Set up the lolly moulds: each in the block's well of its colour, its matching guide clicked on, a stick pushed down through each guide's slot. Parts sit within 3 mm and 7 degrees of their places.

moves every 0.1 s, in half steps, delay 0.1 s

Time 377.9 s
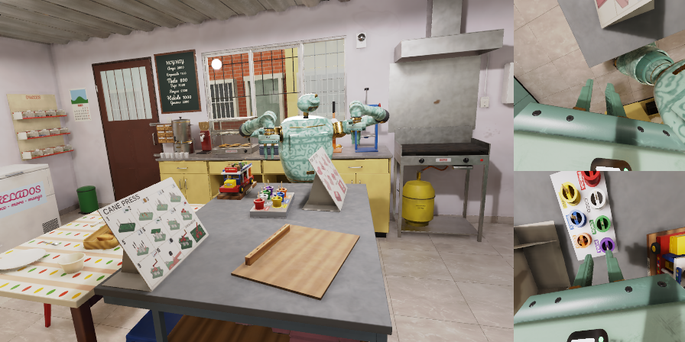C512 R514577672495598479403500526023e484542744 L654575730500600499438500579024e710536773

hold
hold
hold
hold
hold
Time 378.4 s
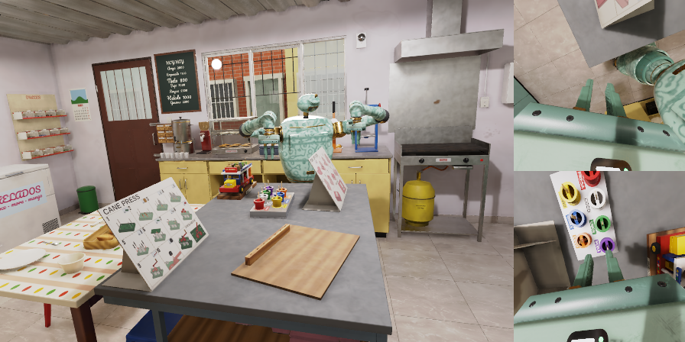C512 R515577672495598480403500526023e484542744 L654575730500600499438500579024e710536773

hold
hold
hold
hold
hold
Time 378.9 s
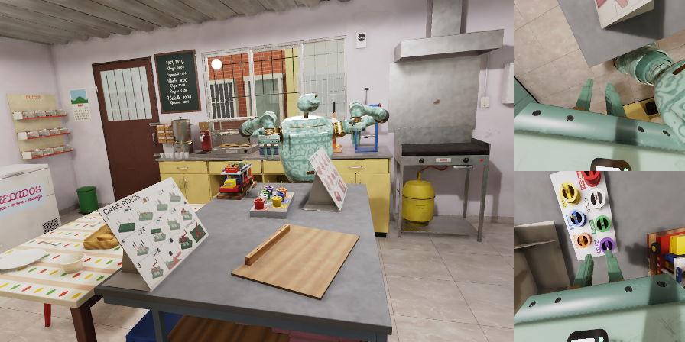C512 R515577672495598480403500526023e484542744 L654575730500600499438500579024e710536773

done
